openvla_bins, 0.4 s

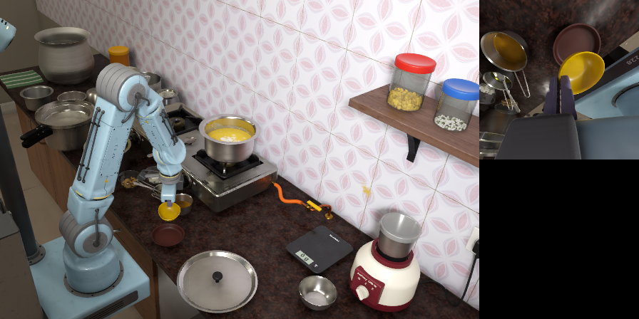R -229 138 1476, -8 84 54, 6 54 -84, 3. Base. Camera 1061, 6 -83 -55

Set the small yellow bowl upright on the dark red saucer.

123 167 148 89 136 129 1 128 128 128
